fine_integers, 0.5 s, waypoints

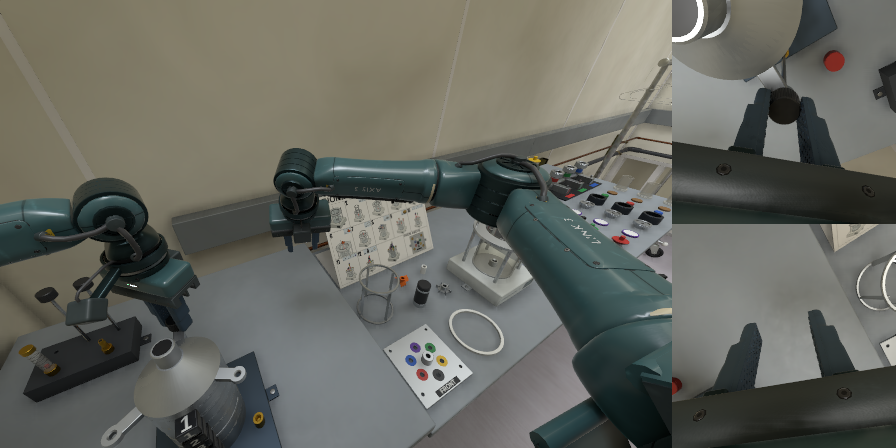R 546 -106 222, 34 -5 -94, -16 -99 0, 42. L 436 133 214, 0 0 -100, 56 83 1, 25. Base. Camera 113 -29 570, 78 -28 -56, -34 -94 0
54567,-10594,22245,30594,-2516,5456,4228,43639,13256,21354,9218,30031,83,2452,0,0,0

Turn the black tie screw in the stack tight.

54555,-10620,22235,30597,-2516,5456,4229,43597,13181,21349,9354,29992,86,4051,-20,-26,1
